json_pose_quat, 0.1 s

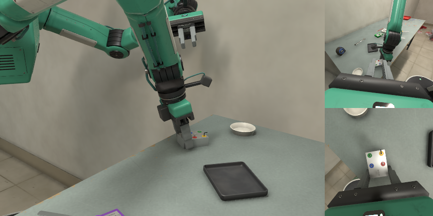R 506 -334 16, 26 0 -97, 4 -100 1, 50. L 565 -184 246, -22 -87 -45, -92 34 -19, 20. Camera 209 -1146 408, 26 91 -33, 96 -28 0
{"right": {"position": [0.506, -0.334, 0.016], "rotation": [0.001, 0.991, 0.020, 0.131], "gripper": 0.050}, "left": {"position": [0.565, -0.184, 0.246], "rotation": [0.378, 0.447, -0.724, 0.364], "gripper": 0.020}}

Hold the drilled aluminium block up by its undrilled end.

{"right": {"position": [0.505, -0.333, 0.025], "rotation": [0.001, 0.991, 0.022, 0.133], "gripper": 0.040}, "left": {"position": [0.565, -0.186, 0.246], "rotation": [0.378, 0.443, -0.727, 0.363]}}
